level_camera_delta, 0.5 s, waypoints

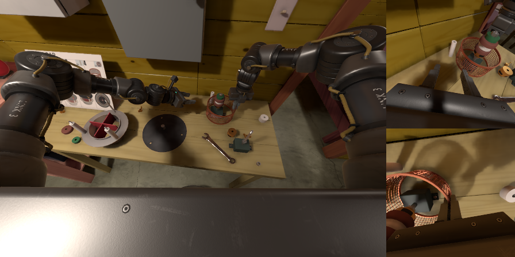R 237 553 485, 0 100 0, 100 0 0, 3. L -14 511 509, 73 53 43, 51 0 -86, 50. Base. Camera 619, 0 85 52, 100 0 0

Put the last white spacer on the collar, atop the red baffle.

R497347490500500500497 L512504507 B500500500
